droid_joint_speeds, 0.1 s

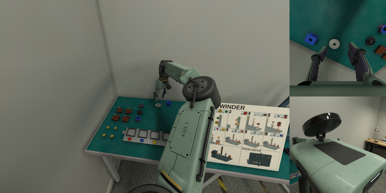R joints 30 116 -117 58 -48 84 165, 867 -17 106, -4 9 -100, -57 82 9, 62. Torso joints 607. Base. Camera 243 12 552, 80 11 -58, 14 -99 0

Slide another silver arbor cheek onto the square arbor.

[-0.16, -0.17, -0.15, -0.07, -0.20, -0.15, 0.02, 0.48, 0.001, 0.000, 0.000, 0.00]
